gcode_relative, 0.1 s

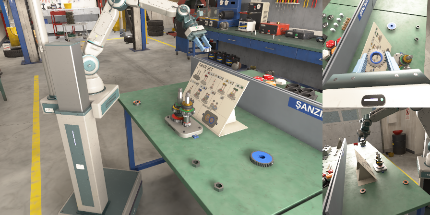R 96 -652 392, -40 -58 -71, -82 57 0, 48. Base. Camera -1168 -662 644, 89 17 -43, 18 -98 -2

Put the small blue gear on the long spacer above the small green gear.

G91 G1 X-17.0 Y10.7 Z-12.4 A0.0 B0.0 C0.0 S36.1
